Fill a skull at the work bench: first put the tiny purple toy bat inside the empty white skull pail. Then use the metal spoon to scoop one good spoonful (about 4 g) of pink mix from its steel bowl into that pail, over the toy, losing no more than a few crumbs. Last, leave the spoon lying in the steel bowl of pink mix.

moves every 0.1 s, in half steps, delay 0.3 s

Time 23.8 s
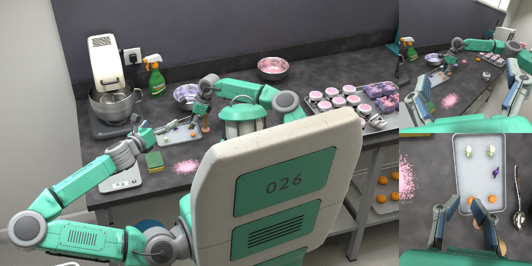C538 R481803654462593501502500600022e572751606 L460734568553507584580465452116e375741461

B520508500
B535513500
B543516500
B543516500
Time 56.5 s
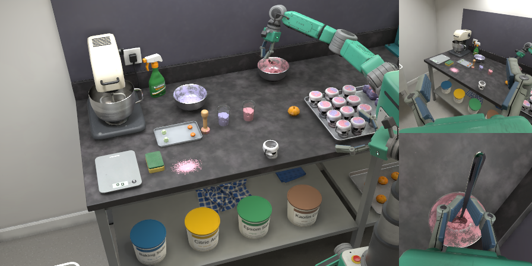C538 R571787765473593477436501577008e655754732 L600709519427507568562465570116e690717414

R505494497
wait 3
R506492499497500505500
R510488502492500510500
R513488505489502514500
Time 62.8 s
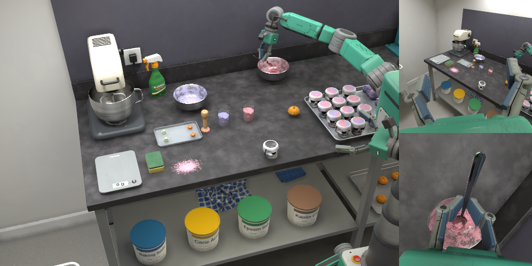C538 R568788762473594478436499577008e654753731 L600709519427507568562465570116e690717414

R515536505
R519528508
R518520510505500495500
R518516512511500488500
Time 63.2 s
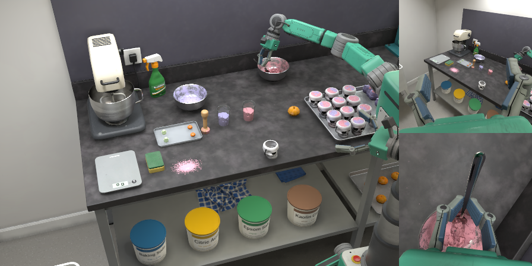C538 R568797762464588470436500577008e658758732 L600709519427507568562465570116e690717414

R516514510517500481500
R515510507520500476500
R511506505522500476500
R510500502522500476500
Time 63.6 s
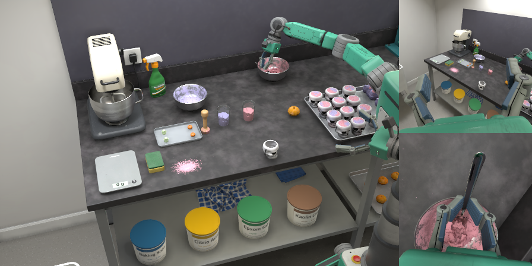C538 R571801765467590473436500577008e659760731 L600709519427507568562465570116e690717414

R508488500520500476500
R504476499520500474500
R501466496520500476500
R499458496519500478500
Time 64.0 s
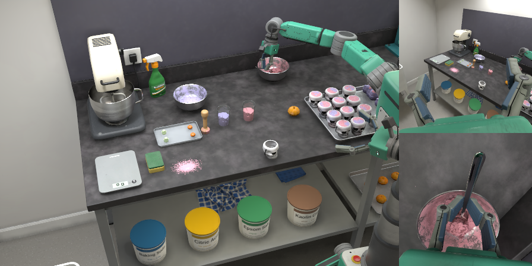C538 R573804766485598488436499577008e656756732 L600709519427507568562465570116e690717414

R499450494514500483500
R499448494511500486500
R501464496
R503482497
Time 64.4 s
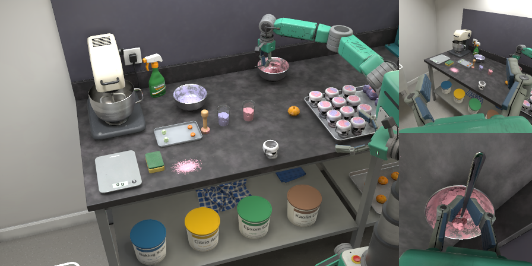C538 R572797766501600502436500577008e650748731 L600709519427507568562465570116e690717414

hold
hold
hold
hold
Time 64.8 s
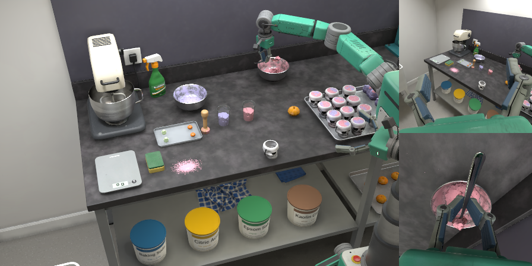C538 R572792766506600505436500577008e647745730 L600709519427507568562465570116e690717414

hold
hold
hold
hold
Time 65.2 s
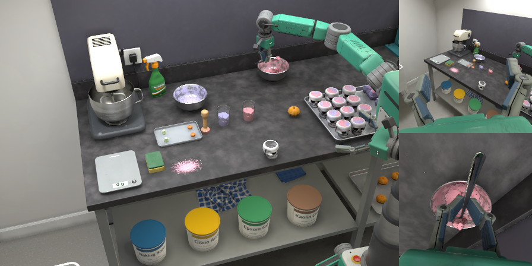C538 R572792766506600505436500577008e647745730 L600709519427507568562465570116e690717414

R499488475
R495480448500498500500
R491478420500494502500
R489482403498494502500
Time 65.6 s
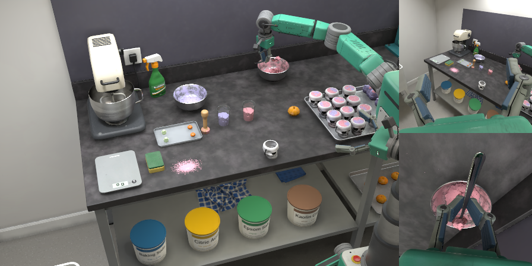C538 R572792765506600505436500577008e647745730 L600709519427507568562465570116e690717414

R489486395496494501500
R487488395496494501500
R487490393496494501500
R487490393498494502500
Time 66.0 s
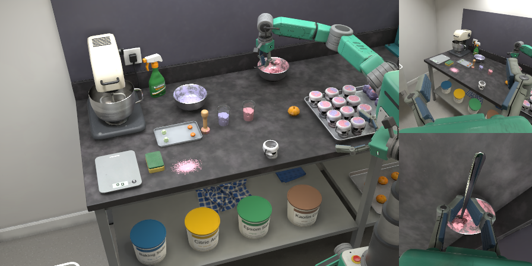C538 R570789749505600505434499575008e650747731 L600709519427507568562465570116e690717414

R487490393498494502500
R485492392495494503500
R485492392495494503500
R487494395496494501500
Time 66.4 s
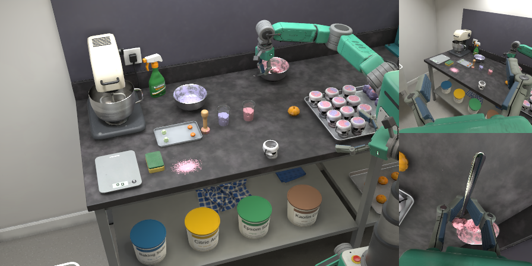C538 R567787727503600504430499572008e649746730 L600709519427507568562465570116e690717414

R487492395498494502500
R487494393498494502500
R485494392496494501500
R485494392496494501500
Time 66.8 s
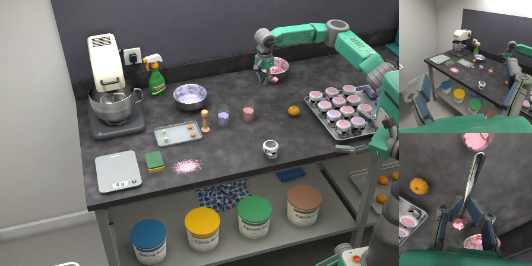C538 R563787706502600503427500569008e644741729 L600709519427507568562465570116e690717414

R485494392495494503500e449462470
R487496393497494503500
R487496395497494503500
R485496392496494501500
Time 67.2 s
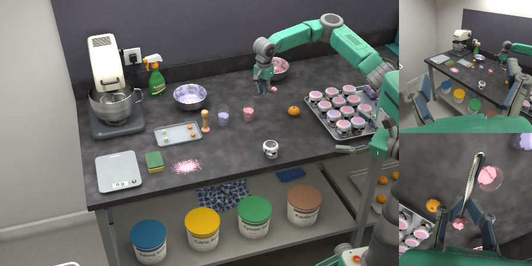C538 R560786687501600501425500566008e636732724 L600709519427507568562465570116e690717414

R485496392496494501500
R485496392496494501500
R485496392497494503500
R485496392497494503500
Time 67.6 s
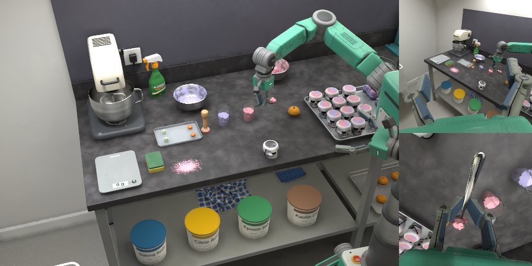C538 R557786666500600500422500563008e625724717 L600709519427507568562465570116e690717414

R486498390496494501500
R487500393496494501500
R485500392495494503500
R485500394497494503500
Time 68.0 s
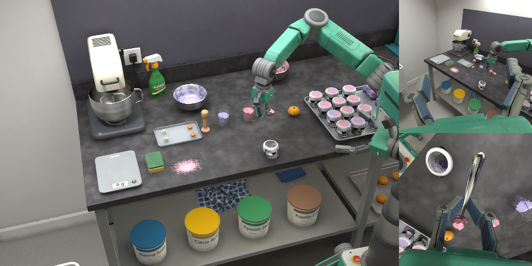C538 R554786641498600498419500559008e613717705 L600709519427507568562465570116e690717414

R487500395498494502500e450496421
R487500395498494502500
R486504398495494503500
R487506403495494503500
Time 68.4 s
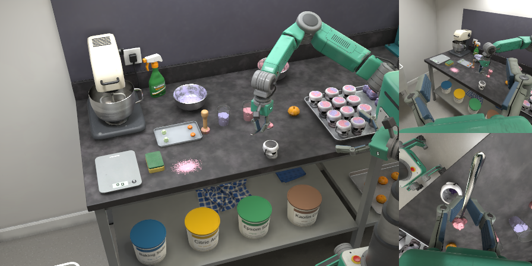C538 R551787622498600496417500556008e602713690 L600709518427507568562465570116e690717414

R491510422498494502500
R494510445498496502500
R496504472
R500500492
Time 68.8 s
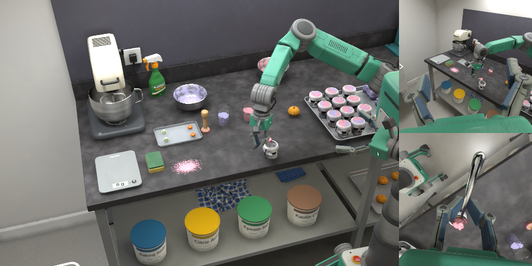C538 R547789599497600494414500552008e594713674 L600709518427507568562465570116e690717414

hold
hold
hold
hold
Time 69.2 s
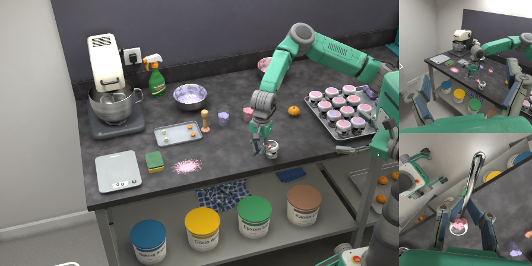C538 R546790593496600493414500551008e591713667 L600709518427507568562464570116e690717414

R503498507
R500498508
R500498508
R501498504
hold
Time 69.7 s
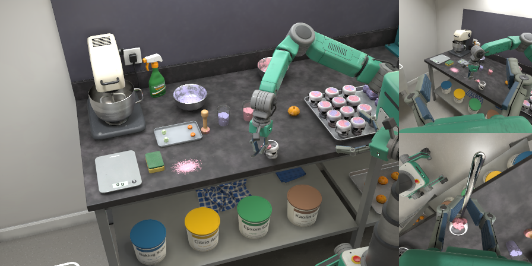C538 R547790593496600493414500551008e591713667 L600709518427507568562464570116e690717414

hold
R510488521492500506500
R519480541483500511500
R527476555474500517500
R527478555469500518500
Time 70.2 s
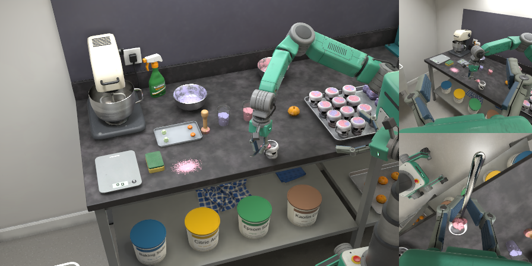C538 R546790594496600493414500551008e591714668 L600709518427507568562464570116e690717414

R524482548467500517500
R522486540467500517500
R521490535467500517500
R522490531467498517500
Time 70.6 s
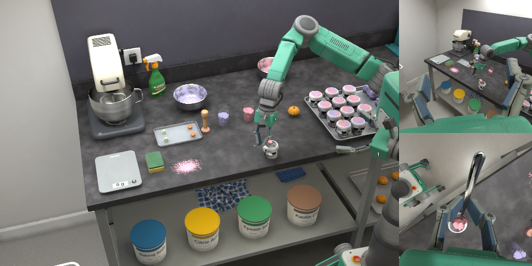C538 R550787601487597481414499551008e600714687 L600709518427507568562464570116e690717414

R520490529467498519500
R518492529469500520500
R519494527469500518500
R519494525467500517500
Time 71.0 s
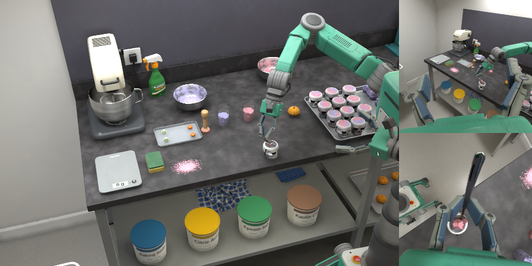C538 R554785609476588459414500551008e612722706 L600709518427507568562465570116e690717414

R517494524467500517500
R517494526467500519500
R519496527469500520500
R519498527469500518500
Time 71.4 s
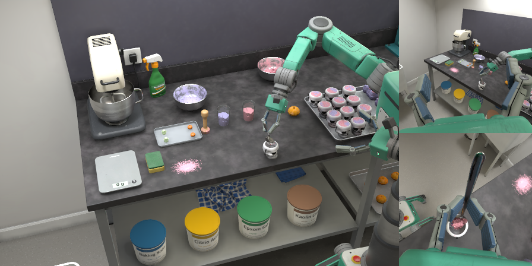C538 R558784616464570438414500550008e624733719 L600709518427507568562465570116e690717414

R517498524474500515500
R512498519478500514500
R508498510488500508500
hold
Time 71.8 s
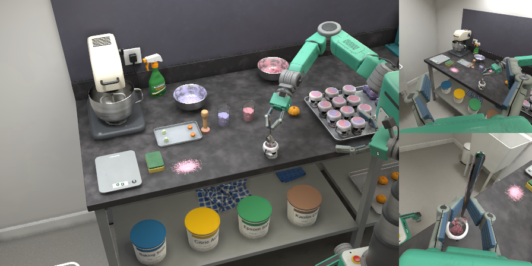C538 R561783621456549425414500550008e638743727 L600709519427507568562465570116e690717414

hold
hold
hold
hold
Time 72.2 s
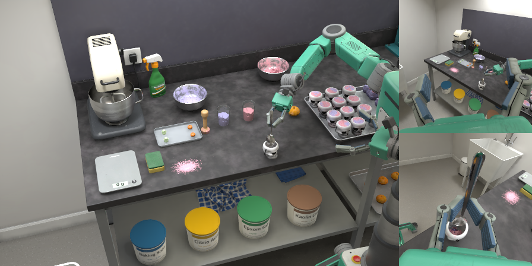C538 R562784624453539421414500551008e644747729 L600709519427507568562465570116e690717414

R505496495
hold
hold
hold
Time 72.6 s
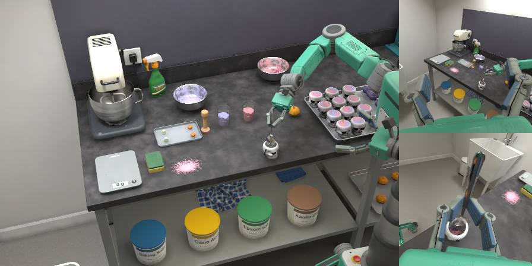C538 R562784624453539421414500551008e644746729 L600709519427507568562465570116e690717414

hold
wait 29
R503472513502502498500
R505450534505504497500
R506444565512508494500
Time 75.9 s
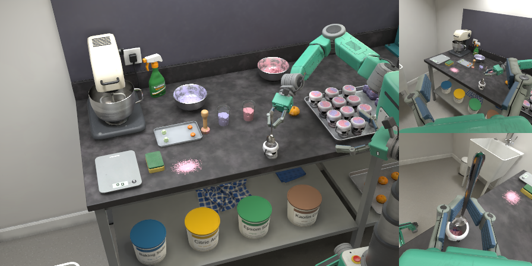C538 R563784624453539421414500551008e644746729 L600709519427507568562465570116e690717414

R507454590517510489500
R507466606519512488500
R507476608520512486500
R506484610520514486500
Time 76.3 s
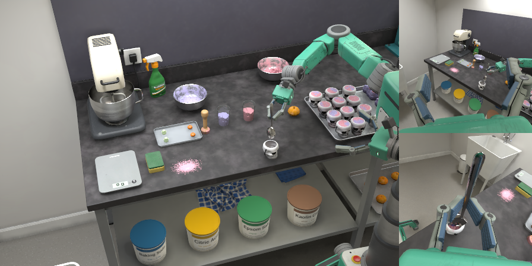C538 R563777631452543424415500553008e650748731 L600709518427507568562465570116e690717414

R506488612520514484500
R507494614520514484500e530506503
R507496614520514484500e522502501
R508500612520514484500
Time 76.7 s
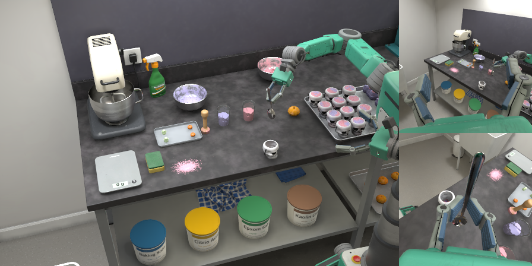C538 R564771653451557435420500560008e662755733 L600709519427507568562465570116e690717414

R506498612518514484500
R506502612518514482500
R508504612518514482500
R508506612518514482500
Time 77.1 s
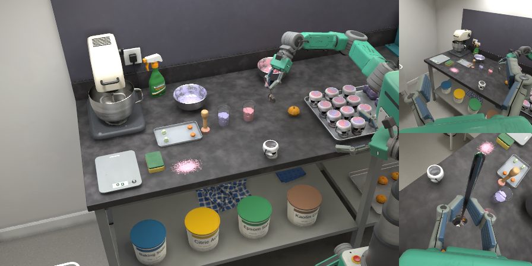C538 R565771676452570448427500568008e668757733 L600709519427507568562465570116e690716414

R508506612518514482500
R508508610519514480500
R508510610517514479500
R508512610517514479500
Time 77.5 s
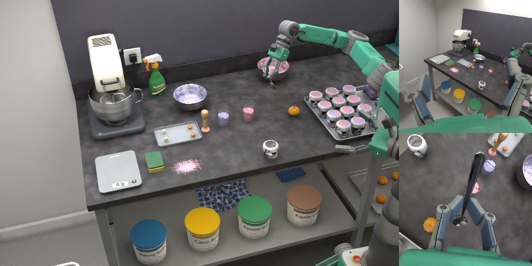C538 R567772700457581461433500575008e669757733 L600709519427507568562465570116e690717414

R508514612517514481500
R508516610517514481500
R508516608515514479500
R508520610515514479500
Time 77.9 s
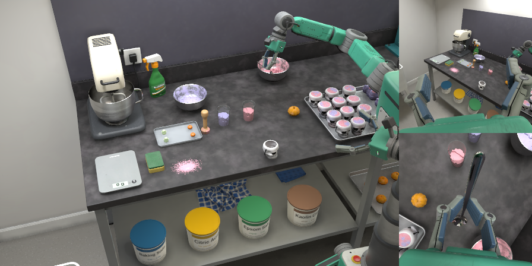C538 R568775720465590472440501580008e666755733 L600709519427507568562465570116e690717414

R506522610515514479500
R507528608515512479500
R508532600513512480500
R507538579512510484500
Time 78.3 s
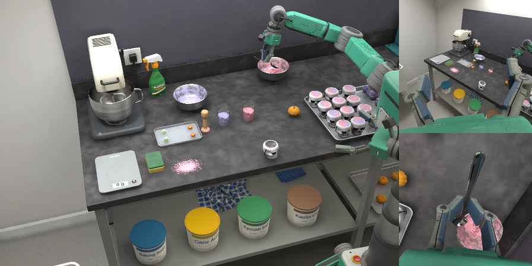C538 R569779746478596485449501586008e660751733 L600709519427507568562465570116e690717414

R506536555508506490500
R504522528507504495500
R502506509504502499500
hold
